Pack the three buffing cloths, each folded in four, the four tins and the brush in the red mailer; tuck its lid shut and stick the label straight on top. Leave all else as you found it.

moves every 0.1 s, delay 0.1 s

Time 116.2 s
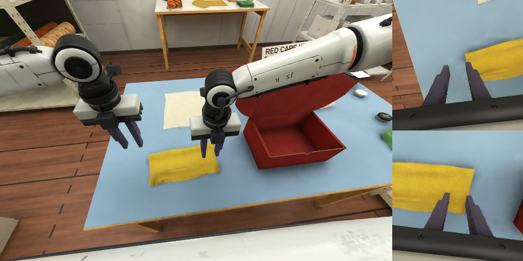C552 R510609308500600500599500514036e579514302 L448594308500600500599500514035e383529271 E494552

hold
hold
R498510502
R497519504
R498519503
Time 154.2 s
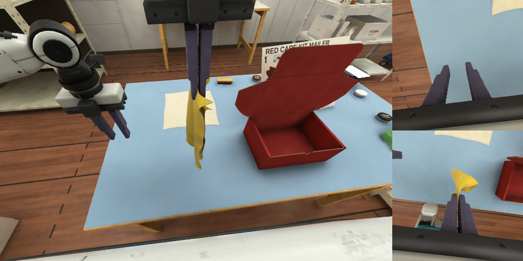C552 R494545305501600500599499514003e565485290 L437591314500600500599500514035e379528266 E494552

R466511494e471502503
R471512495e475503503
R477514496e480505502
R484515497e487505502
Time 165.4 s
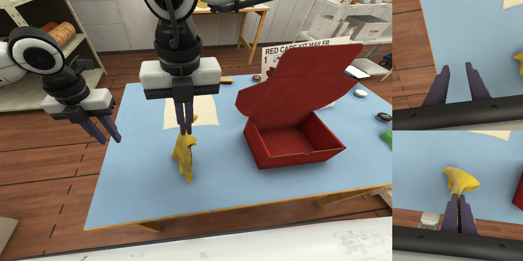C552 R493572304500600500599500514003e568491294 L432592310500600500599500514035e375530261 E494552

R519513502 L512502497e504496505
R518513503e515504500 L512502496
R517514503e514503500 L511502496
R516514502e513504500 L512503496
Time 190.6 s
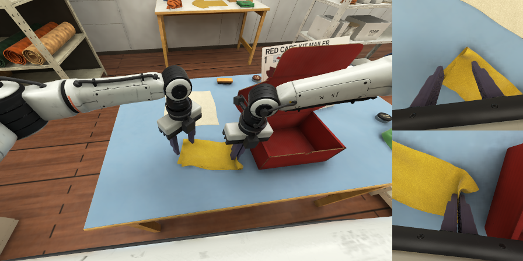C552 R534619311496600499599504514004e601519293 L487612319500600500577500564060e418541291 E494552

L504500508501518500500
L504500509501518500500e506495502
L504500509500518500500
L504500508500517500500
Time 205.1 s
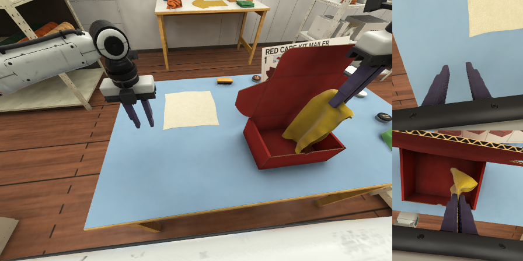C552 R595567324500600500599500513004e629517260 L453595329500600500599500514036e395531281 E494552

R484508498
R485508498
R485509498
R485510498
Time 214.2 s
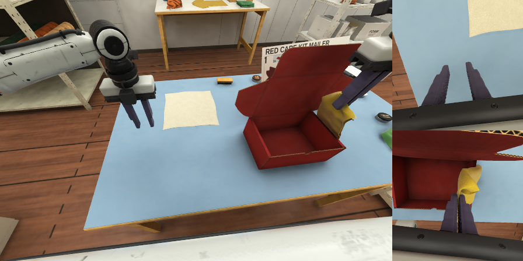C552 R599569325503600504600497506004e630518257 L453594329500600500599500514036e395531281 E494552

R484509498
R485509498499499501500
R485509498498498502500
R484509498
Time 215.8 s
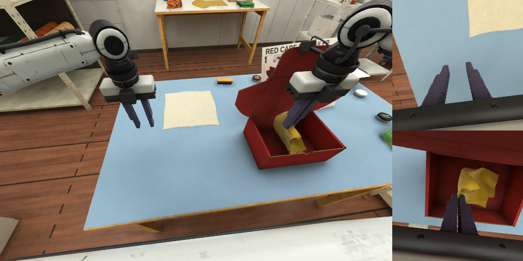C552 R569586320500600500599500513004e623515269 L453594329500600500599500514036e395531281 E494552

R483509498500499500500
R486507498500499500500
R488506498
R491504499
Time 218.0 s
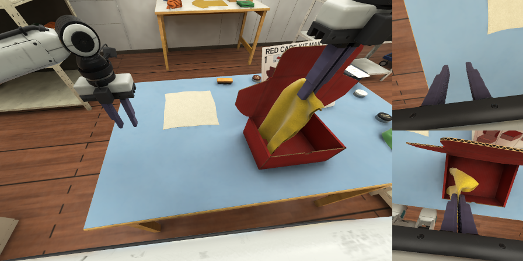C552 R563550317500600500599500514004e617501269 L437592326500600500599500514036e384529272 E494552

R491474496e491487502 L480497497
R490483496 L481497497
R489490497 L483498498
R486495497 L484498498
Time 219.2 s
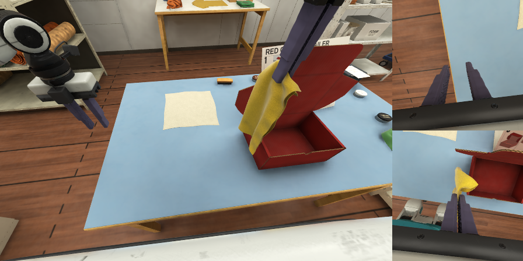C552 R536539312495600499599505514004e602489277 L415589323500600500599500514036e375529260 E494552

R462499495500500503500e480492510 L487499499
R462500494499500504500e480492509 L488499499
R463500494499500504500 L488499499
R464500495500500504500 L489499498
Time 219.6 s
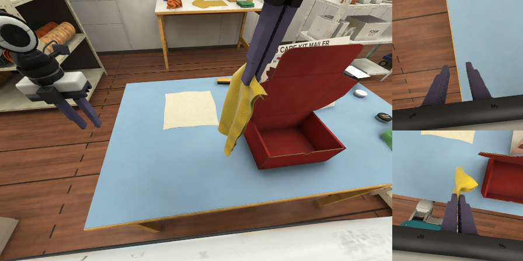C552 R520539309491600498599509513004e592485281 L410589323500600500599500514036e373529257 E494552

R464499495500500504500 L490499498
R466499496500500504500 L491499499
R468500496500500504500e480495505 L491499499
R468501496499500504500e480495504 L492499499
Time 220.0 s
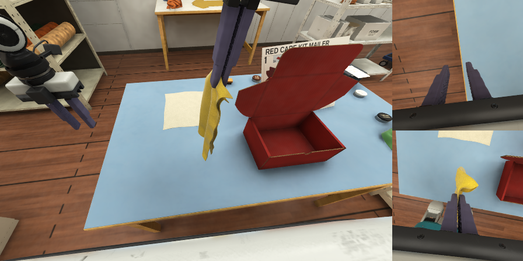C552 R505538307486599498598514514004e583483284 L406588322500600500599500514036e372529255 E494552

R468502496 L492499499
R469503496500499503500 L492499499
R468503496500500504500 L493499498
R469503496500500504500 L494499498
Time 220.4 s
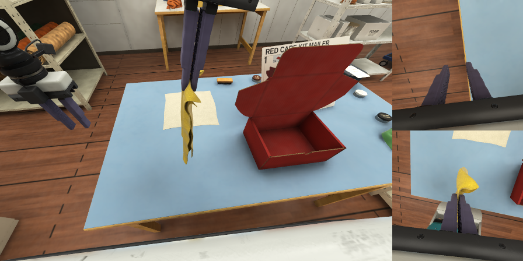C552 R491539305482598497597518514004e574482287 L402588322500600500599500514036e371529254 E494552

R469504495500500503500e479498503 L494499499
R468505496500500504500e479499503 L493499499
R468506496500500504500e479501503 L494499498
R469506496499500504500e479502504 L494499499
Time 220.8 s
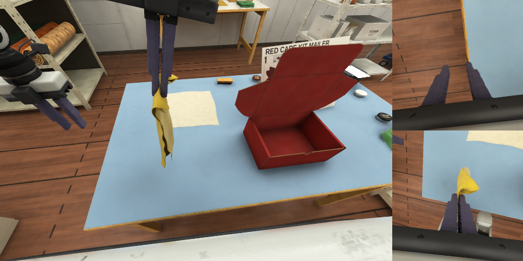C552 R477541303477597497596523514004e564482288 L399588321500600500599500514036e370529252 E494552

R469506496499500504500 L494499499
R468507496500500504500 L494500498
R468507495500500504500 L495500498
R469507495500500504500 L495499498
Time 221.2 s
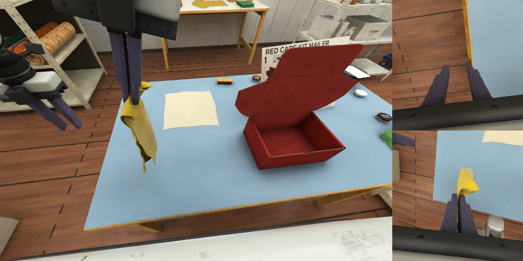C552 R463545301473596496595528513004e554484290 L397587320500600500599500514036e369530251 E494552

R470507496500500504500 L495499498
R470508496500500504500 L494500498
R470509496499500505500e480505500 L494500499
R467509496499500506500 L494500498
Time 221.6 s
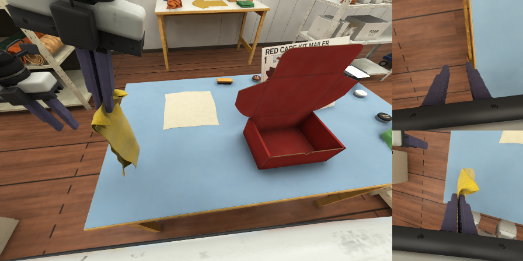C552 R449548299468595495594533513004e544487290 L394587319500600500599500514036e368530249 E494552

R466510496500500506500 L494500498
R471513496500500505500 L494500498
R480516497500500504500 L496500497500499500500
R498519499500500502500 L498500496500495500500
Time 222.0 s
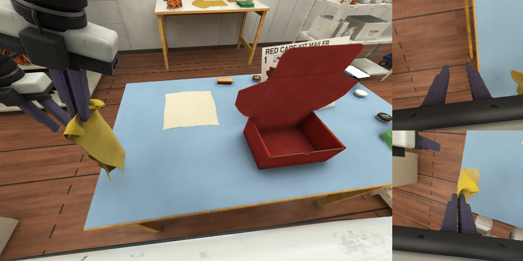C552 R436553297461592494591539513004e537491291 L392587318500600500599500514036e368530248 E494552

R515521500500500499500 L500500495500491500500
R525520502500500497500 L502500494500489500500
R528517502500500496500 L503501494500489500500
R530514502501500494500 L505502494500490500500
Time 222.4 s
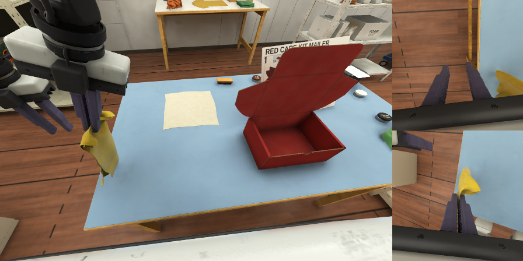C552 R443562297463593495592538513004e543492294 L392587316500600500596500527036e367530246 E494552

R532511502501500494500e515493499 L507502494500492500500
R532511502501500494500 L509502494500493500500
R531512502501500494500 L510503494500493500500
R530513502500500494500 L512504494500493500500
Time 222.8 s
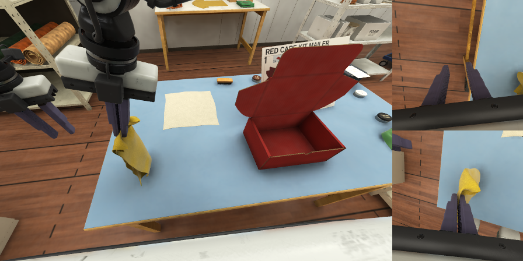C552 R456567298471595496595530513004e551490294 L395588314500600500592500539036e366530245 E494552

R529515502500500494500 L513504494499494499500
R528517502500500494500 L514503494499494499500e501496501
R527518502501500495500 L515504494500494500500e500496500
R526519502501500495500 L515504494500494500500e501499502
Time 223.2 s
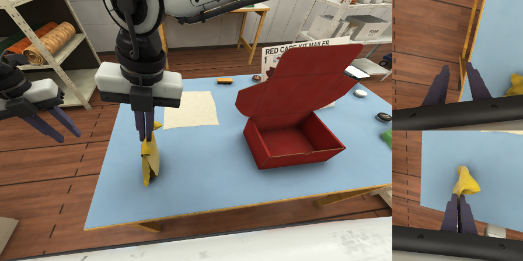C552 R469574299479598497597522513004e557490294 L401589311500600500588500548036e366529245 E494552

R525520502501500495500e509500500 L516505494500494500500e501502503
R524521502500500496500e508501501 L515505495500494500500
R523521502500500496500 L515505494500495500500
R522523501500500496500 L515506493500495499500
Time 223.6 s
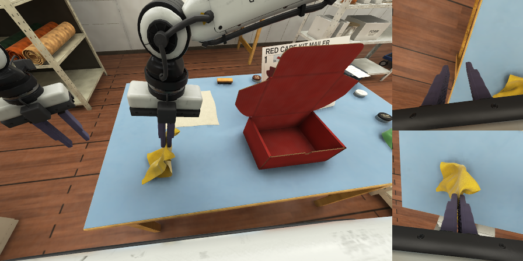C552 R480583300484599498598516514004e561491295 L408592308500600500583500556036e367530246 E494552

R522524501501500496500 L516507494500495499500
R520524502501500497500 L517507494500495500500
R519525502501500497500 L518508493500495500500
R519526502500500496500 L519509493500494500500
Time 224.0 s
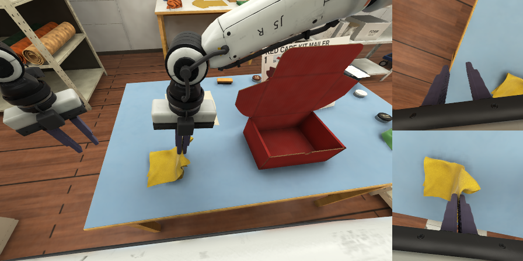C552 R489594301489599499598511514004e564494297 L415595306500600500578500562036e368531248 E494552

R517527502500500496500e498506504 L519509493500493500500
R515528502501500497500 L521509494500493499500
R514528502501500497500 L524509494500492499500
R516526502501500497500 L526511493499491500500
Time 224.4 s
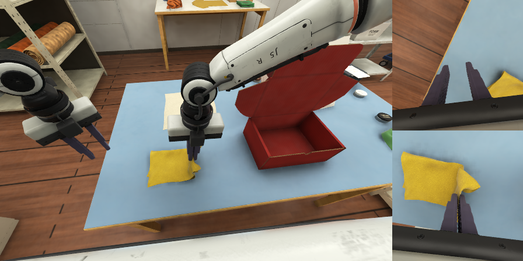C552 R496606302494600499599506514003e563498299 L424599303500600500571500570036e370533252 E494552

R518523502501500497500 L528511492500490500500
R519519503500500497500 L527511492500489500500
R517515502500500497500 L524510493500489499500
R510508502e503506502 L515506496500493499500
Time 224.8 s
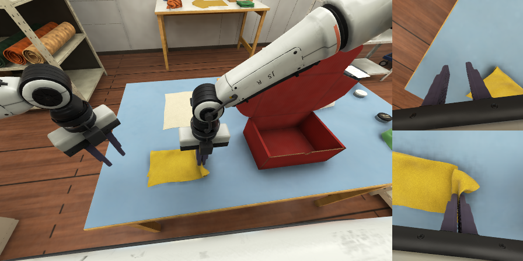C552 R504615303499600499599501514003e564502300 L436604299500600500559500581036e374535259 E494552

Re502503501
R500500500
hold
L501501500
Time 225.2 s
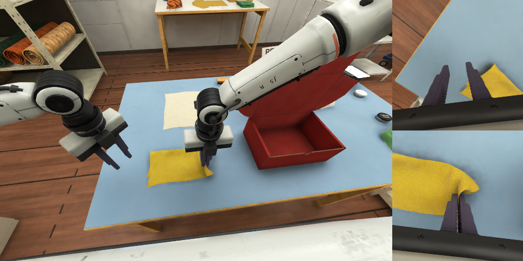C552 R506617303499600500599501514003e565502301 L438605299500600500556500583036e374535259 E494552

L508504500500502500500
L516507499501505500500
L522509498501507499500e511503514
L525511497501508499500e513503516
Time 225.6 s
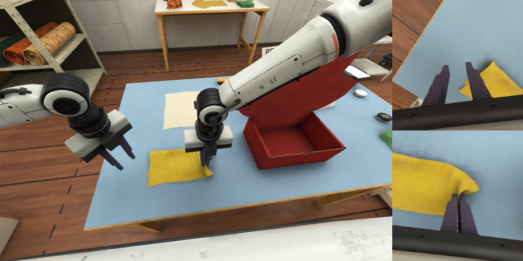C552 R506617303500600500599500514003e565502300 L443607298500600501560499580036e377537264 E494552

L527512497501508499500e516506518
L527512497501508499500e515505517
L523510497501507499500e514506514
L519508498501506499500
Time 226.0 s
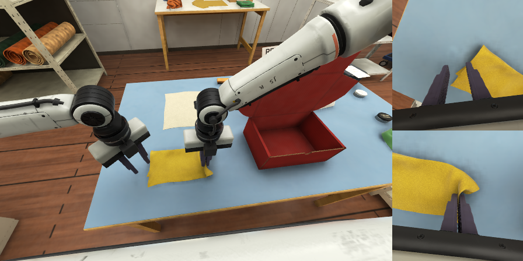C552 R506616303500600500599501514003e565502300 L454612297502600502569498572036e384538271 E494552

L511510498
L503512499
L500511500
L500509501
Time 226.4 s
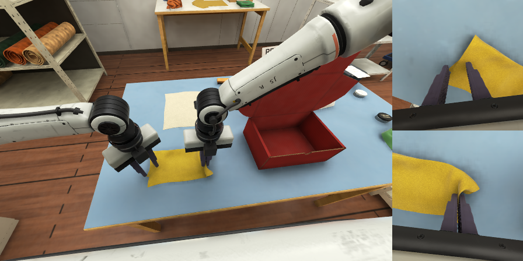C552 R506617303499600500599501514003e565502300 L458617296502600502572497569036e386542272 E494552

L500507501
L500505500
L500503500
L500502500500499500500
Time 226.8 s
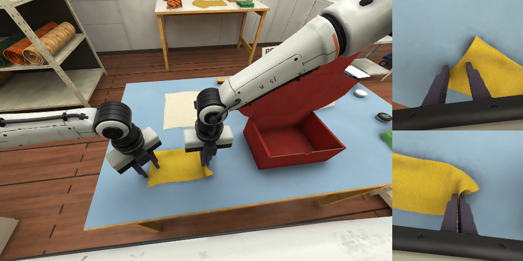C552 R506617303499600500599501514003e565502300 L458619297502600502572497569036e386543272 E494552

L499502501500496500500
L499502502500492500503
L499502502500490500500
L499502503500490500505
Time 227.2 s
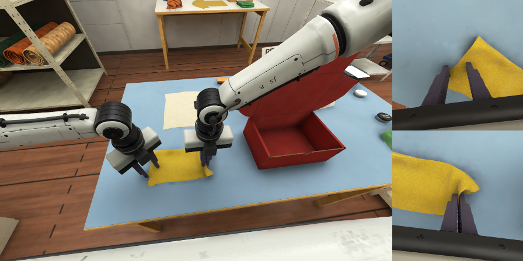C552 R506617303499600500599501514003e565502301 L458619297502600502566497575036e386543272 E494552

L499502503500490500500
L499502503500491500508
L499502502500492500500
L499502502500492501503
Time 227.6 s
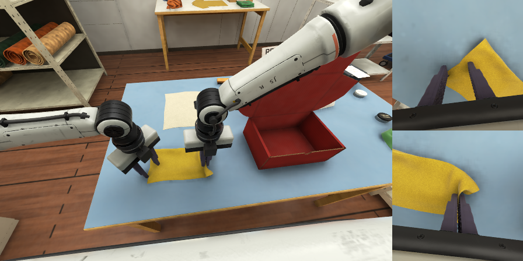C552 R506617303499600500599501514003e565502301 L458619298502600503555497583044e386544272 E494552

L499502503500492501500
L499502503500492500503
L498502503500493500500
L498502502500494500503e500499500
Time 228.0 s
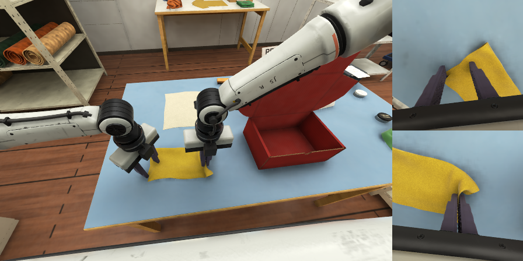C552 R506617303499600500599501514003e565502301 L458619299501600502545497589050e386544273 E494552

L499502502500494500500
L499502503500494500504
L498502503500494500500
L498502502500494500503
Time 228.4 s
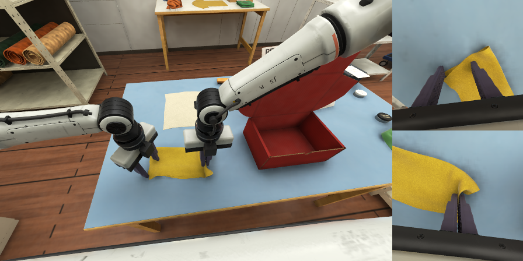C552 R506617303499600500599501514003e565502301 L457619300501600502537498593057e387544273 E494552

L498502502500494500500
L498502503500495500504
L498502503500495501500
L499502503500496501500
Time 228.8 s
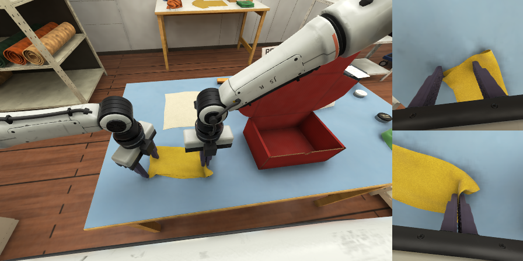C552 R506617303499600500599501514003e565502301 L457619301501600502530498595064e387544273 E494552

L499502502
L499502501500499500500
hold
hold
R501502500
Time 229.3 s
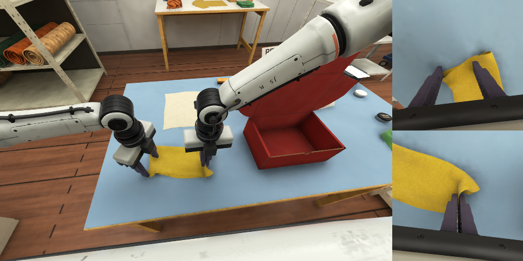C552 R506617303499600500599501514003e565502301 L457619302501600502527498596064e387544273 E494552

R501504500500500499516
R504504500e503506502
R506502501500500500540e509506501
R509500502e513505500
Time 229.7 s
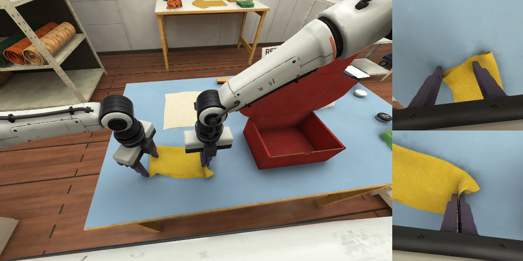C552 R507618303500600500599500514022e567504301 L457619302501600502527498596064e387544273 E494552

R509500502e514505500
R507500501e512507501
R504499500e508506501
R502496501e505503500
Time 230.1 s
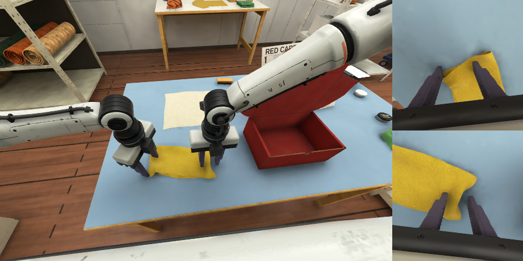C552 R510618304500600500599500514044e572507301 L457619302501600502527498596064e387544273 E494552

R501494500
R500496500
hold
R500500501
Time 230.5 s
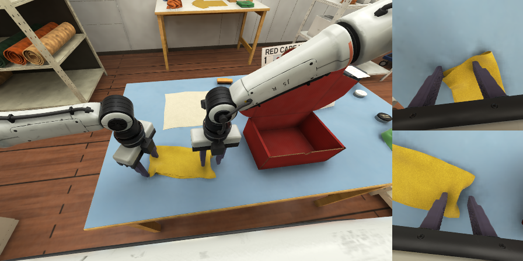C552 R510616304500600500599500514043e573506301 L457619302501600502527498596064e387544273 E494552

hold
R500498500 L499501500500500500497
R501490500 L500495500500502500496
R503481501 L500488500499505501508
R505472501 L501481500499509501500
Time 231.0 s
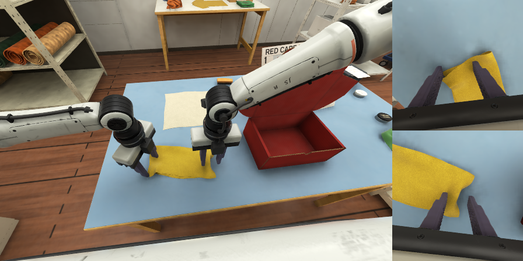C552 R511613304500600500599500514043e575504300 L457618302501600502529498596063e387543273 E494552

R507468501 L502479500499511500500
R509471501 L504484500499512500500
R512477501e515486488 L506491500499512501497e506492507
R517480502e517488487 L512495500500514500500
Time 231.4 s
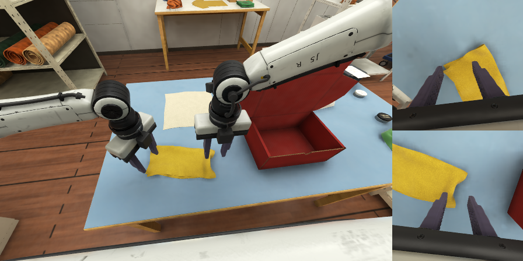C552 R514600304499600500599501514043e582498295 L458610302500600500545500589062e388539275 E494552

R521482503e522494487 L517495500500515500495
R524483503 L521495501500516500500
R527484503 L524496502500517500500
R528485504 L526497501500517500500
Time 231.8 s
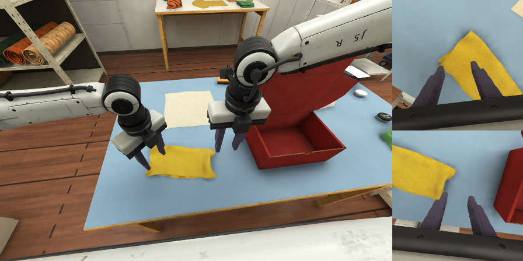C552 R524592306499600500599501514043e594496288 L466608302500600500564500577057e395538281 E494552

R528487504 L527498501500517500497
R527490504 L527498501500517500500
R526492503 L525499501500516500500
R524494503e517501486 L524500501500516500500
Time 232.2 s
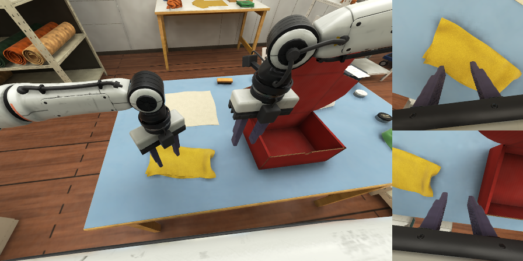C552 R536587307499600500599501514043e605498281 L478607303500600500582501557054e406538287 E494552

R522495503e515502487 L525501501500516499500
R521495503e517510489 L526502501500516499500
R523496503e519516489 L527502501500517500496
R523496504e518514488 L529502501501517500500
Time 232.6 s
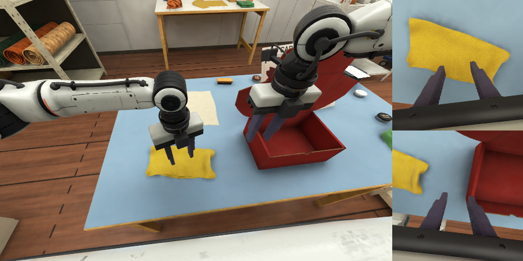C552 R546584309499600500599501514043e613502275 L489608303500600499594500535054e417539291 E494552

R523497503e515510487 L529503501501517499495
R521497503 L527504501500516499500
R519497503 L526504501500515500500
R517498502 L523503501500513500500
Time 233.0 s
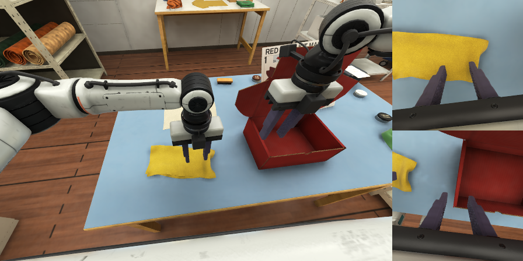C552 R555583310499600500599501514043e619506270 L501609304500600500599500511049e428539293 E494552

R514499502 L519502501500511500497
R510499501 L513502501500508499500
R506499501 L508502500501505499500
R503499501 L504501500
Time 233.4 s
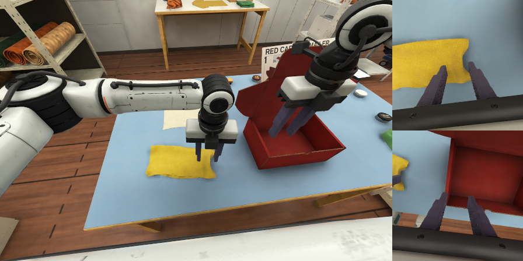C552 R561582311499600500599501514043e622508267 L508610304500600499600500496046e434540294 E494552

hold
L500500501500500500500
hold
hold
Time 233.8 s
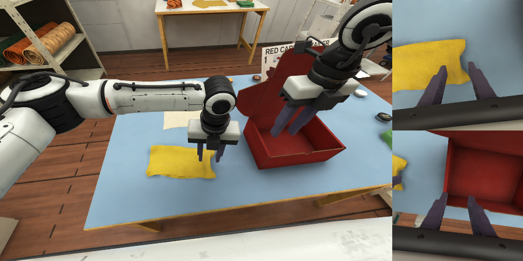C552 R561582311500600500599500514043e622508267 L509610304500600500600500494046e434540294 E494552

L498509499500500502500e502500500
L497518499500500504500e507503500
L498518500
L499514500
